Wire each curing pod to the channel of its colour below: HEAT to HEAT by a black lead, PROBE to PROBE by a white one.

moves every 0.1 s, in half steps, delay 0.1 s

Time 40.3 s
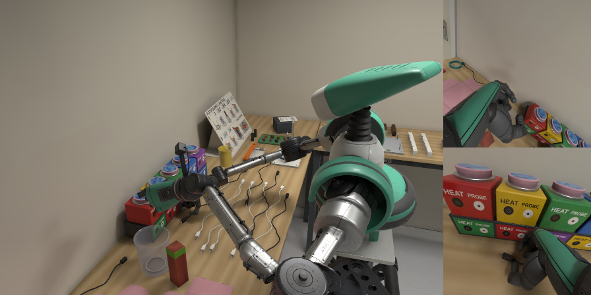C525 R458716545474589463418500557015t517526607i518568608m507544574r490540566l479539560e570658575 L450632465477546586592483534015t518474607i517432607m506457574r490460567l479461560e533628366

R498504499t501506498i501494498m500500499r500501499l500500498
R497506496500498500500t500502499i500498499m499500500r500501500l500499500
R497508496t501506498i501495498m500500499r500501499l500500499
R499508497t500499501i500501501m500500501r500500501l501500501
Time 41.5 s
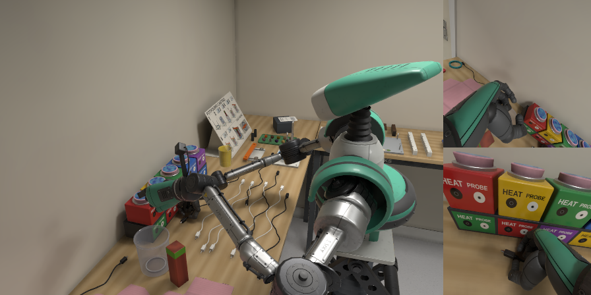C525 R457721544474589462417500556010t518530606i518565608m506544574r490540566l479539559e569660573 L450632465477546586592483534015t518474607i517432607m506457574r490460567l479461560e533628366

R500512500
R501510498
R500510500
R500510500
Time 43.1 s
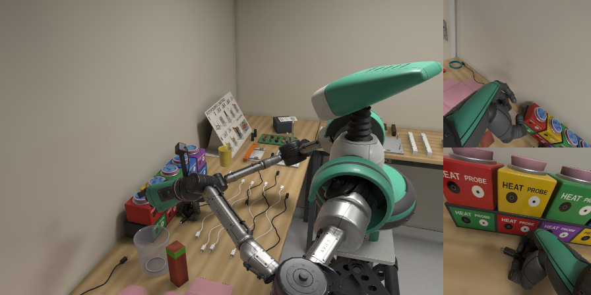C525 R457724545474589462417500557007t518531607i518562608m507544574r490540566l479539559e569661572 L450632465477546586593483534015t518474607i517432607m506457574r490460567l479461560e533628366

Ri500495500
Rt499501500i500495500
Rt499502500i500495500
Rt500503500i501495500
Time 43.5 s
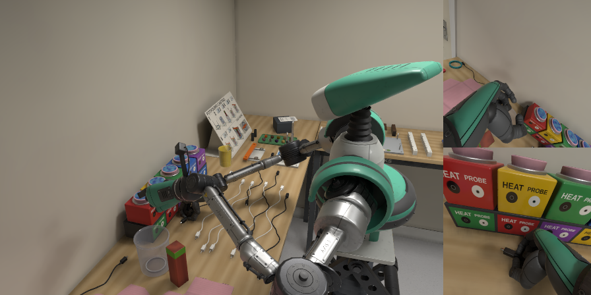C525 R457724545474589462418500557001t518534606i518556608m507544574r490540566l479539559e569661571 L450632465477546586593483534015t518474607i517432607m506457574r490460567l479461560e533628366

Rt500503500i501495499
Rt500504500i500500499
Rt500502499i501497498
Rt500507496i501492495m500500497r500500498l500501498
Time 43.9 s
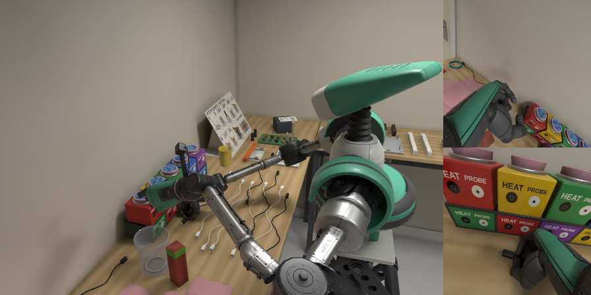C525 R457724545474589462418500557000t518536606i519554608m507544574r490540566l479539559e569661571 L450632465477546586593483534015t518474607i517432607m506457574r490460567l479461560e533628366

Rt501511493i502487492r500500497l500500497
Rt501512493i503487492m500500497
Rm500500497r500500497l501500498
Rt501512494m500500497r500500497l501501498
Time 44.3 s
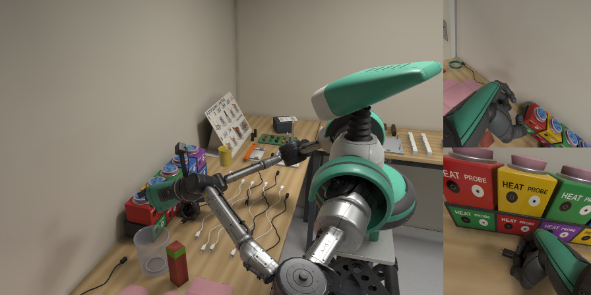C525 R457724545474589462418500557000t518537605i519552607m507544571r490540563l479539557e569661571 L450632465477546586593483534015t518474607i517432607m506457574r490460567l479461560e533628366

Rm500500497l501501498
Rm500500497r500500497l500500498
hold
R500498500m500500497r500501497l500500498
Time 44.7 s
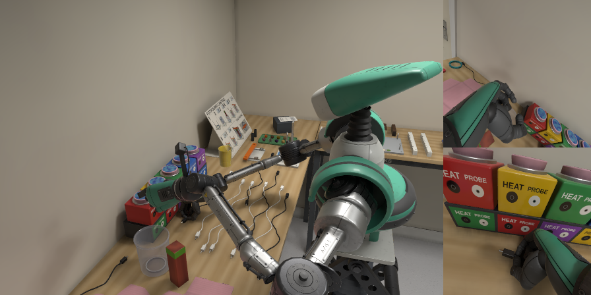C525 R457724545474589462418500557000t518537605i519552607m507544567r490540560l479540554e569661571 L450632465477546586593483534015t518474607i517432607m506457574r490460567l479461560e533628366

R502480501
R501456503500504500500t501511495i502489494m500500497l500501498
R505432507496518498500t501507497i501493496m500501498r499501498
R511420517494530499500t501506498i501494497l500501499
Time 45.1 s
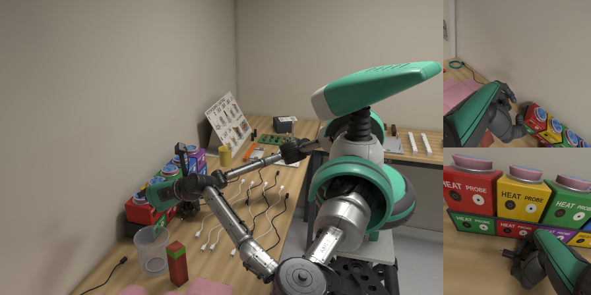C525 R457718545474589463419500559000t517537606i519552608m507544564r491541557l479540552e570660573 L450632465477546586593483534015t518474607i517432607m506457574r490460567l479461560e533628366

R523422534492536498500t501507497i502493496m500501499r499501499l500501499e520484531
R534436551492538498500t501508496i502492495r500502499e527482536
R541458566492538498500t501510495i501490494
R545476575492536498500t501511494i499490493
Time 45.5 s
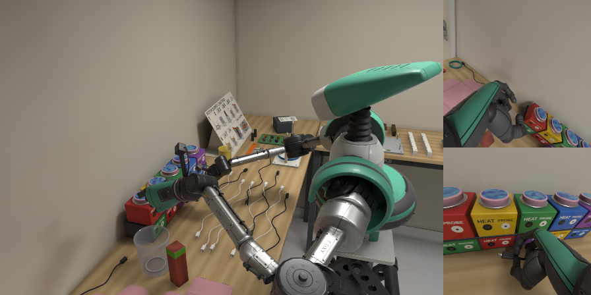C525 R462703553465587466438505578000t517536606i523551608m507545563r490543556l478542551e574657579 L450632465477546586593483534015t518474607i517432607m506457574r490460567l479461560e533628366

R548490578492536498500t502513493i498490493
R549498579493538496500t503514492i501488491
R549500576493538496500e537492524
R549500576492536498500e536488523
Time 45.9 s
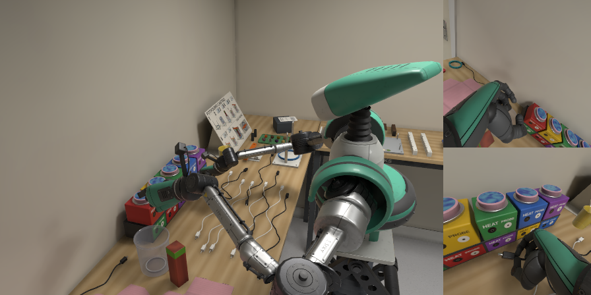C525 R472701571458587472462511592000t516537606i519551608m507545563r490543556l478542551e583656585 L450632465477546586593483534015t518474607i517432607m506457574r490460567l479461560e533628366

R549500576492536498500t503512494i502489493e535490520
R548502578492538498500t502508496i501493496e531492518
R546502577492536498500t502506497i501494497
R546502577491536495500
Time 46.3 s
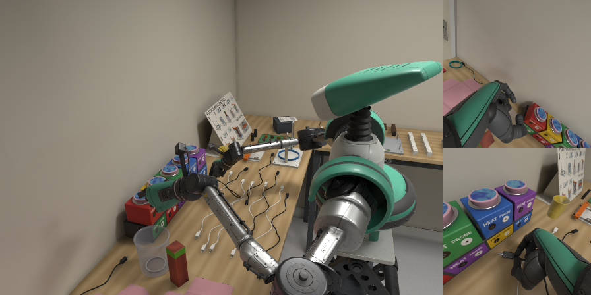C525 R482702588452586480488517598000t516536606i519552608m507545563r490543556l478542551e590654590 L450632465477546586592483534015t518474607i517432607m506457574r490460567l479461560e533628366

R543510578493538496500t502507497
R535520576492538498500
R518540570492536498500
R501554559493534496500
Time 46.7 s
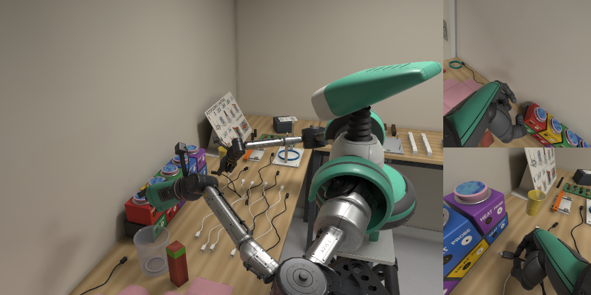C525 R490705605450586488516523596000t516536606i519552608m507545563r490543556l478542551e595653592 L450632465477546586593483534015t518474607i517432607m506457574r490460567l479461560e533628366

R484558539495528497500t502508496i501493495
R477554522496520498500t503509496i502492495e455512475
R479540510500510500500t502511495i502490494
R487524504t503512494i503489493
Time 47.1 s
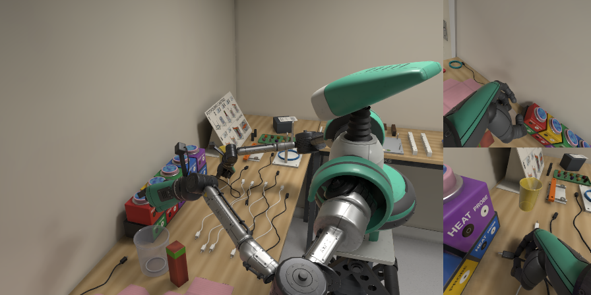C525 R487717613450586494534526590000t516536606i519552608m507545563r490543556l478542551e587657587 L449632465477546586592483534015t518474607i517432607m506457574r490460567l479461560e533628366

R495510502t503511495i502490494
Rt502507497i501494496
hold
R500500500
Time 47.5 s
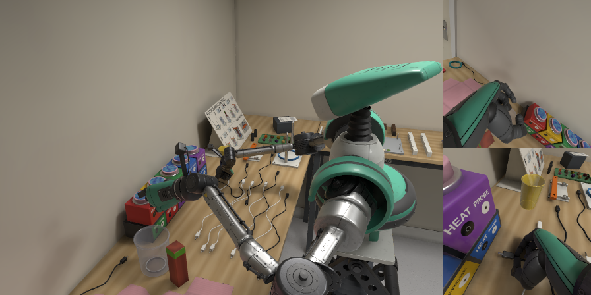C525 R486719613449586494534526590000t516536607i519552608m507545563r490543556l478542551e585658585 L450632465477546586593483534015t518474607i517432607m506457574r490460567l479461560e533628366

hold
hold
hold
R492498503497506496500
R481498506495512493500
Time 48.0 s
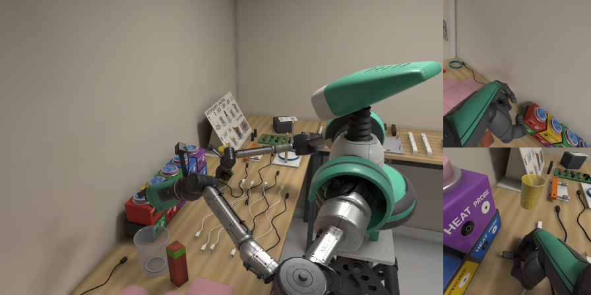C525 R486719613450586494534526590000t516536607i519552608m507545563r490543556l478542551e585658585 L450632465477546586593483534015t518474607i517432607m506457574r490460567l479461560e533628366

R477498506496514491500
R479496505496514491500
R481496506496512491500
R484496505496510494500
